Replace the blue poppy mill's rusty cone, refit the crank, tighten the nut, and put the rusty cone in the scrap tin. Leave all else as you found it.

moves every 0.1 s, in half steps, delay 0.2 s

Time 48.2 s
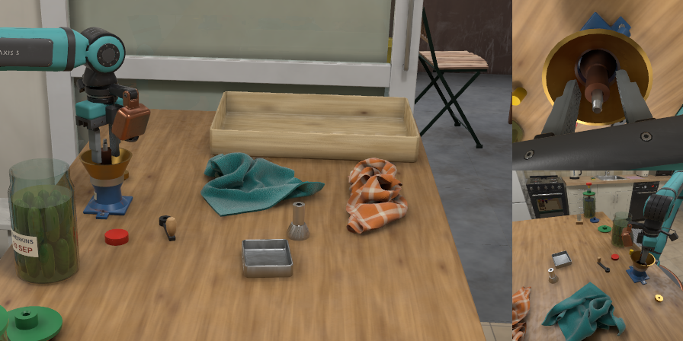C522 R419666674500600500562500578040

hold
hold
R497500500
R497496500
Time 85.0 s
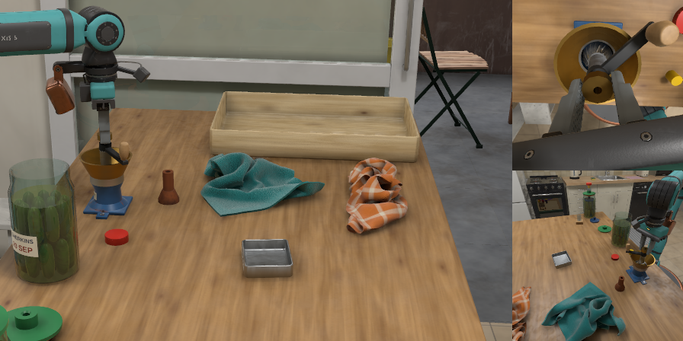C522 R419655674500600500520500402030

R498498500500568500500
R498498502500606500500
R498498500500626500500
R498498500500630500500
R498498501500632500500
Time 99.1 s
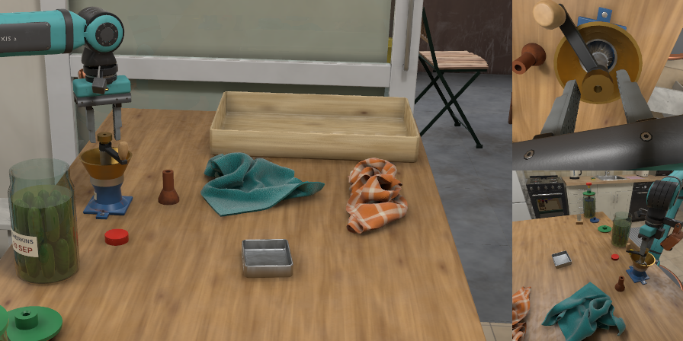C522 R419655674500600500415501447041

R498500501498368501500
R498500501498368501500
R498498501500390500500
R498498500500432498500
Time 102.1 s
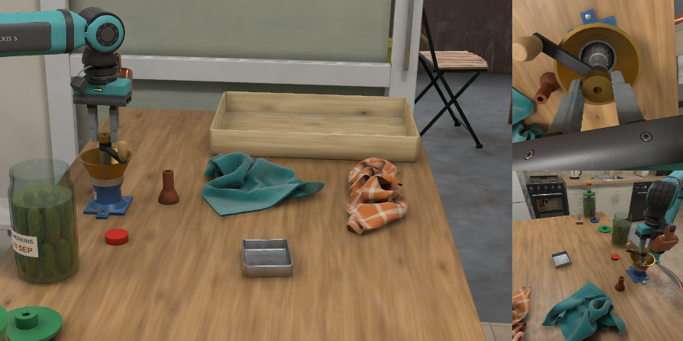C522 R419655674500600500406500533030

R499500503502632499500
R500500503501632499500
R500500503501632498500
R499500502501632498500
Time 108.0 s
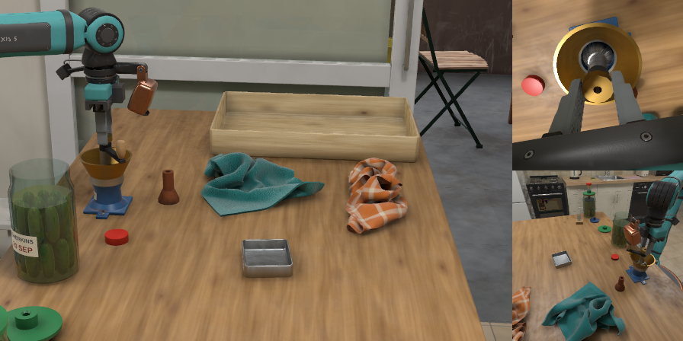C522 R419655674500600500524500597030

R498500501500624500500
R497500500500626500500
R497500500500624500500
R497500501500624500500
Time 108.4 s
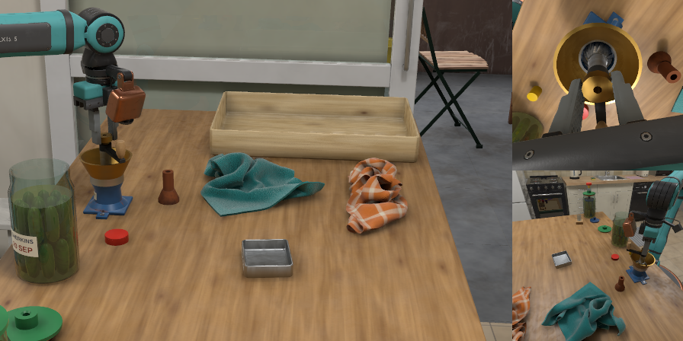C522 R419655674500600500584500554030

R498500499500618500500
R498500500500600500500
R498500500500578500500
R498500500500556500500
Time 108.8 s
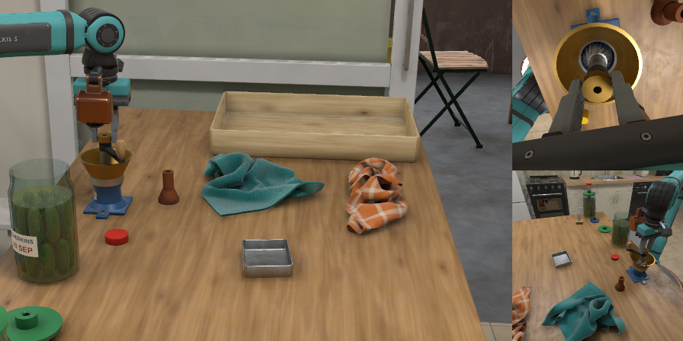C522 R419655674500600500599500487030

R498500500500540500500
R498500501500524500500
hold
hold
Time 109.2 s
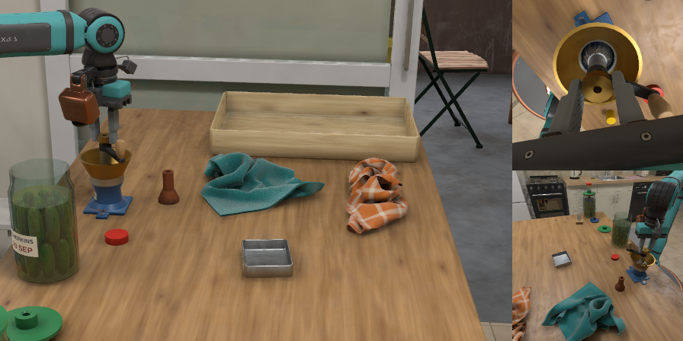C522 R419656674500600500592500462031

hold
R498498501500502500513
hold
hold
hold
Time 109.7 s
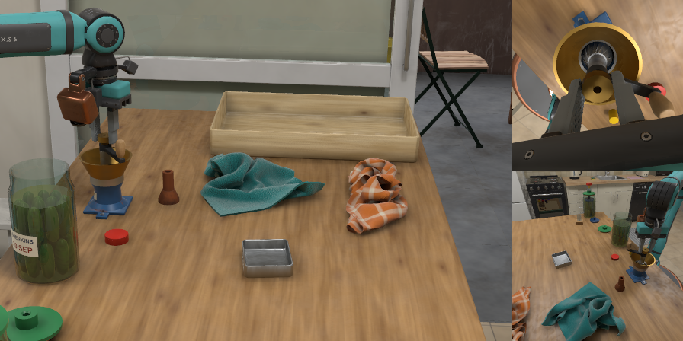C522 R419656674500600500592500461044

R498492501
R498470501
R508446503500486500500
R533426510500452500500
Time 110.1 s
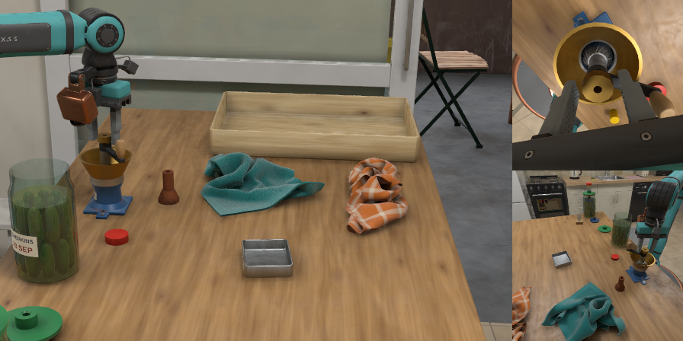C522 R419655674500600500592500460044

R562428518500416500500
R591450527500392500500
R609478532500380498500
R612520534500376498500
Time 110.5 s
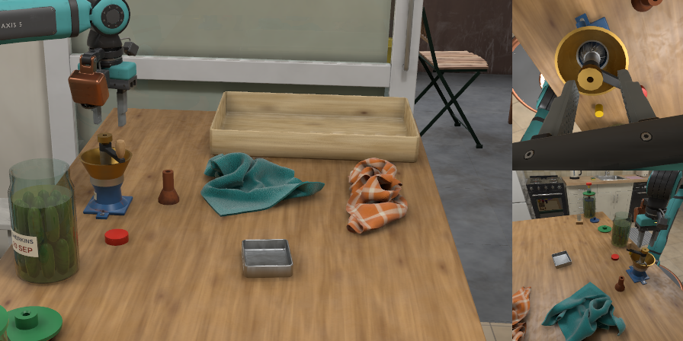C522 R426643676500600500600500491044

R604558529500374498500
R579594523500372500500
R556616517500370500500
R531614508500384497500
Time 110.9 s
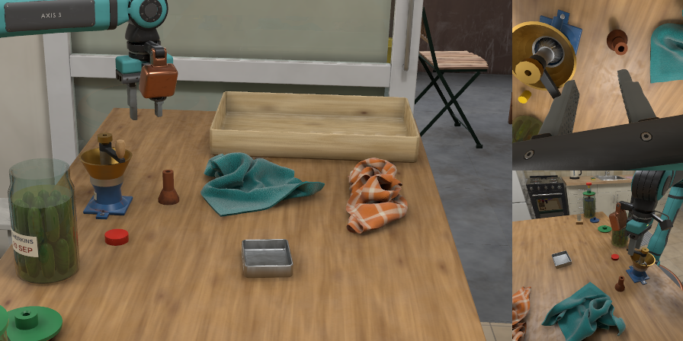C522 R443646680500600500584500554044

R514596502500406497500
R504564498501438497500
R499532498
hold
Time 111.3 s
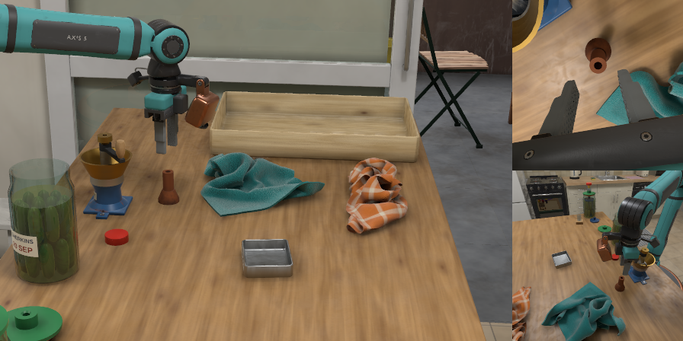C522 R451666683500600500523500597044

hold
hold
R496516501500500500500
R496534501
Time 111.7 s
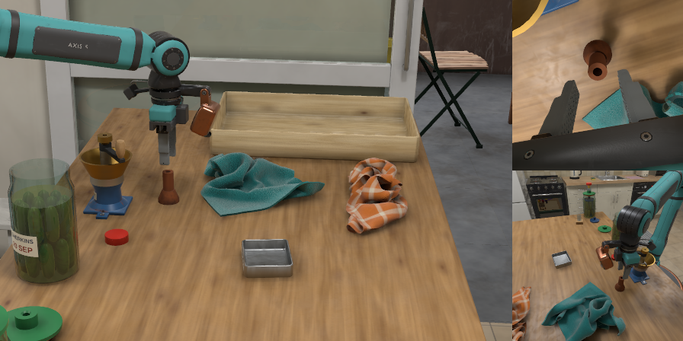C522 R451669683500600500515500599044

R496550501
R498554498
R498546498
R498532498
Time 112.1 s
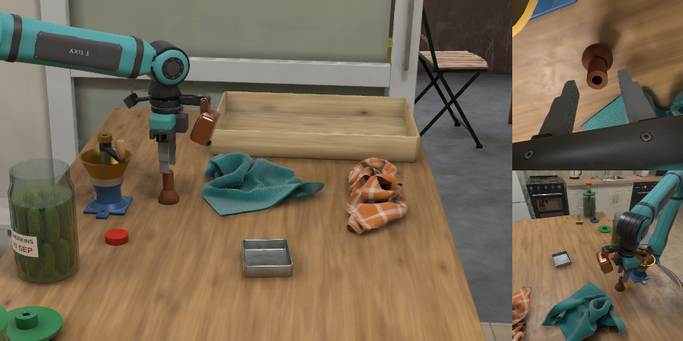C522 R451677683500600500515500599044

R498516500
hold
hold
hold
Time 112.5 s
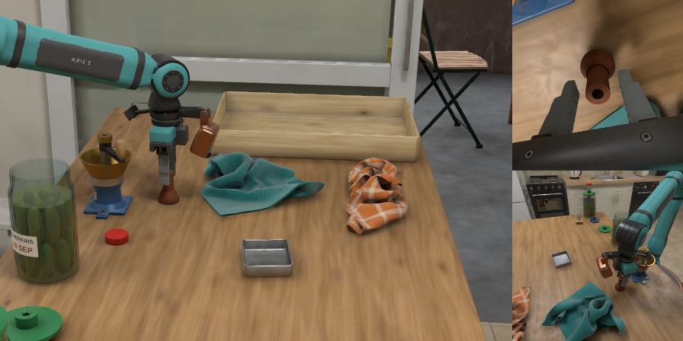C522 R451681683500600500515500599044

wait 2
R498498498500500500460
R498498498500500500460
R498498498500500500466
hold
R500486498
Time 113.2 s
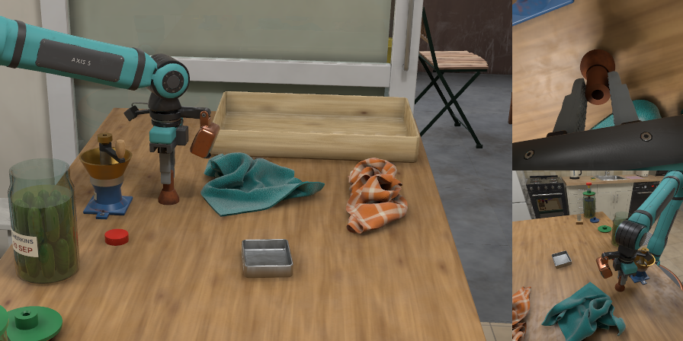C522 R451681683500600500515500599024

R503464493
R518444473
R539434441
R563436409
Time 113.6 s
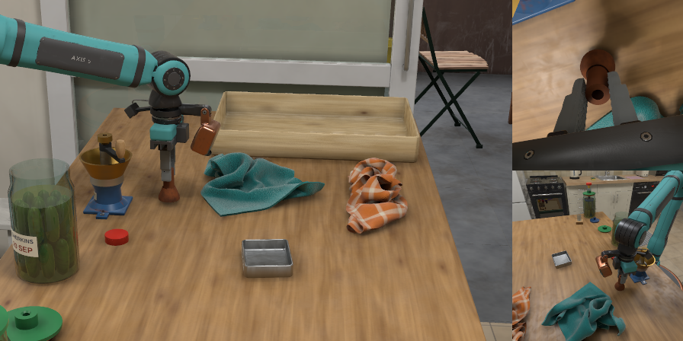C522 R452677681500600500515500599024

R580446387
R590458373
R593468368
R595476366
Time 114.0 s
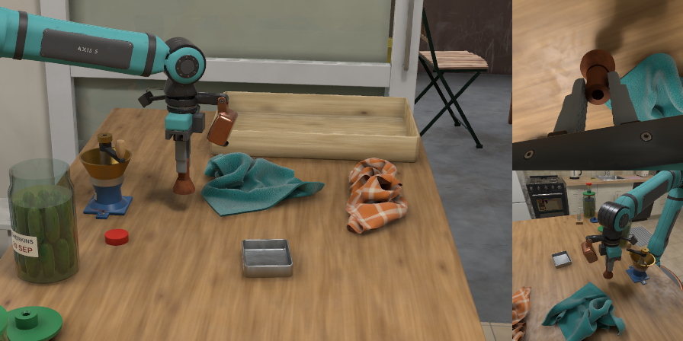C522 R465668664499600500515500599024

R595482366
R595486366
R595490366
R595494366
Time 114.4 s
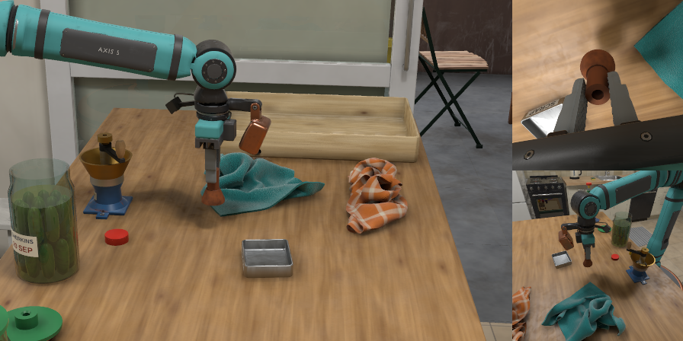C522 R481664641500600501515500599024

R593500366
R581506382
R565512407
R541510441
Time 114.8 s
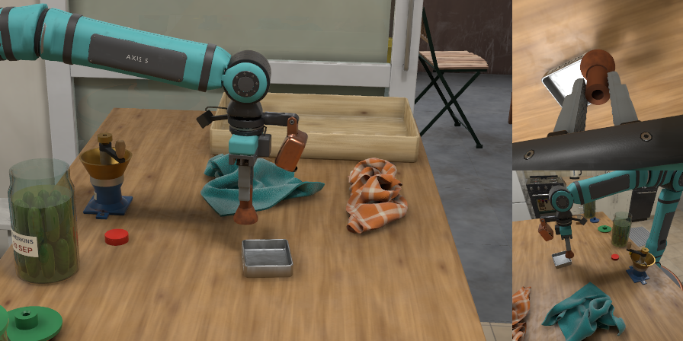C522 R498665618500600500515500599024

R520504471
R504500489
hold
hold
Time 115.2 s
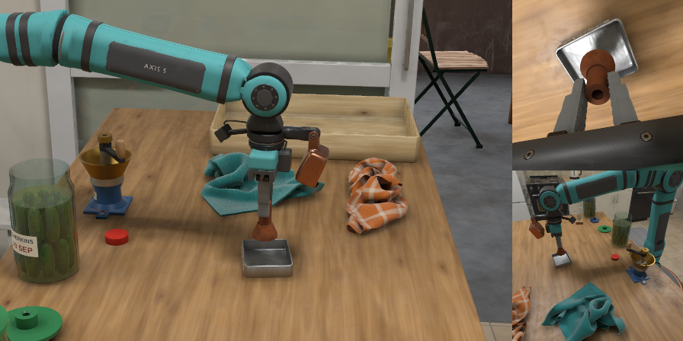C522 R503666610500600500515500599024

hold
R500516502
R500536502
R500554500
R498558500
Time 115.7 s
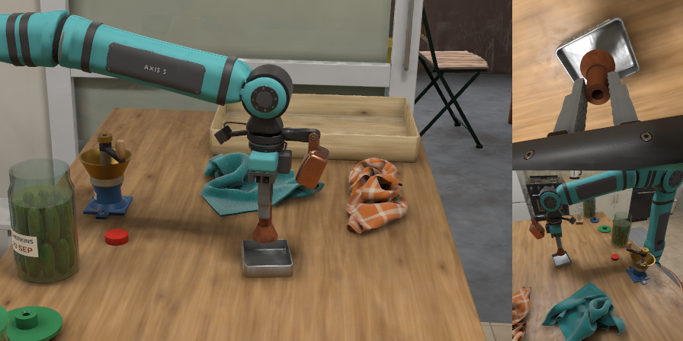C522 R503668610500600500515500599024

R498548500
R496534501
R498516500
hold
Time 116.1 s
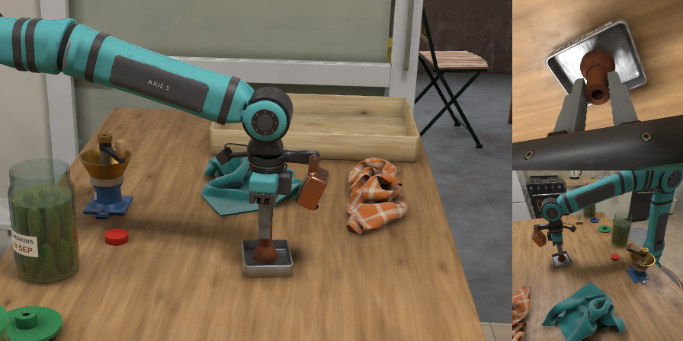C522 R504679610500600500515500599024

R498498500
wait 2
R498498498500500500540
R498498498500500500540
R498498498500500500540
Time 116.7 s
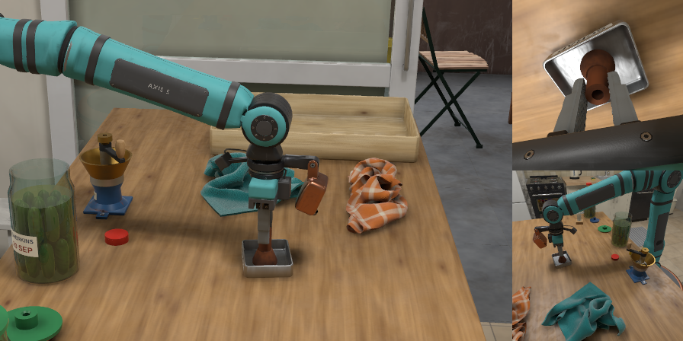C522 R503680610500600500515500599024

R498498500500500500521
hold
hold
R500488500
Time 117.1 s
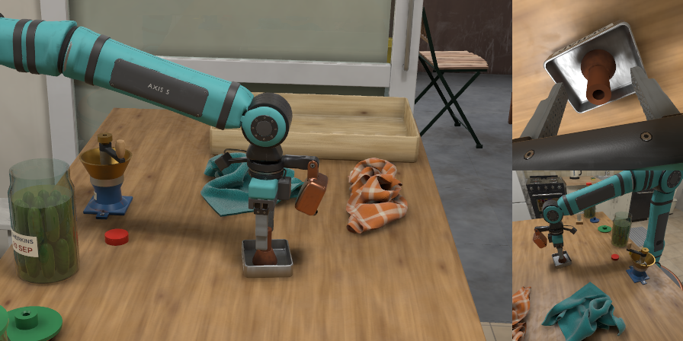C522 R503680610500600500515500599070

R500470500
R498444500
R496420501
R498402500
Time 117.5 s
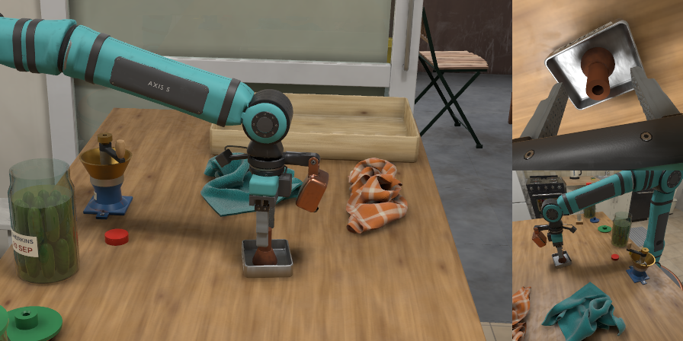C522 R504676610500600500515500599070

R498396500
R498404500
R498422500
R498448500
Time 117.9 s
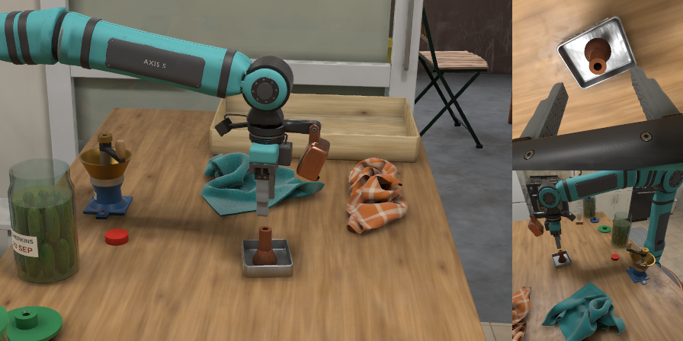C522 R503659610500600500515500599070

hold
R498490500
hold
hold
